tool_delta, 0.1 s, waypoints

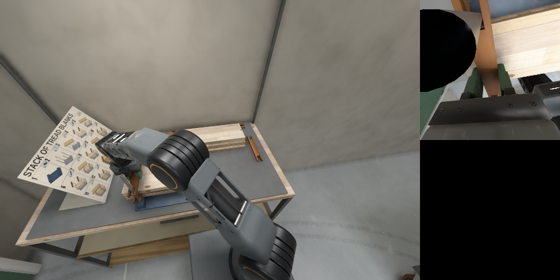R -316 576 356, 7 100 0, 98 -7 17, 31. Base. Head -12 46. Camera 727, 0 72 70, 100 0 0

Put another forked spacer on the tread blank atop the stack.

R500500519500500499469 B500500499
